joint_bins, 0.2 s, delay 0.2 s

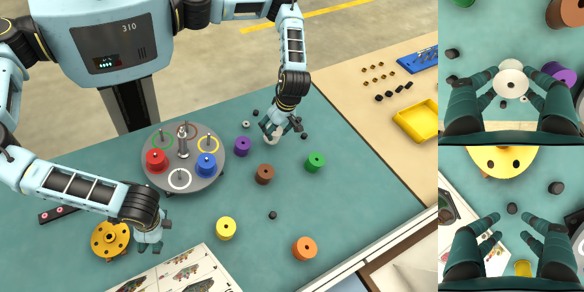R joints 86 20 -99 72 -91 79 82, 544 -85 57, 0 -1 -100, -87 50 0, 33, tips 19 -25 131, 19 24 131, -19 24 131, -19 -24 131. L joints 86 86 -97 114 -95 81 -61, 397 388 78, 0 0 -100, 0 -100 0, 36, tips 20 26 130, 19 -27 131, -19 -27 131, -19 26 130. Torso joints 730. Base. Camera 751 -51 783, -45 29 -84, 44 89 7

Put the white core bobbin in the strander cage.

128 128 128 128 128 128 128 75 128 128 128 128 128 128 128 128 128 128 128 128 151 110 120 137 139 139 155 49 128 128 128 128 128 128 128 128 128 128 128 128 128 128 128 128
